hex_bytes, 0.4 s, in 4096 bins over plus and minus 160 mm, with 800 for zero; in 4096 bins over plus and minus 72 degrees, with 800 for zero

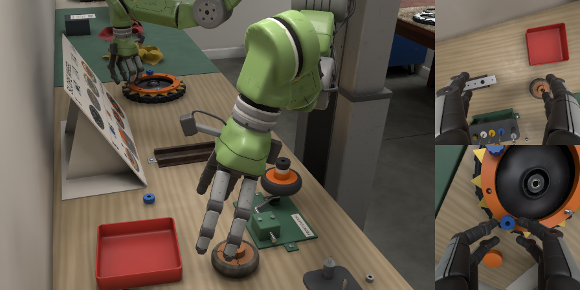R -295 562 1470, 0 100 0, 82 0 -57, 31, tips 18 -24 147, 18 24 147, -18 23 147, -18 -23 146. L 2 407 536, -31 95 -9, -3 8 100, 126, tips 18 74 147, 18 -74 147, -18 -74 147, -18 74 147. Base. Camera 1438, 1 48 88, 100 -1 0

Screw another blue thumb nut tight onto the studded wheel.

83C89E7FE802803327C01800800800800800800800800800800800800800800800800800800000800800800800800800800800800800800800800800800
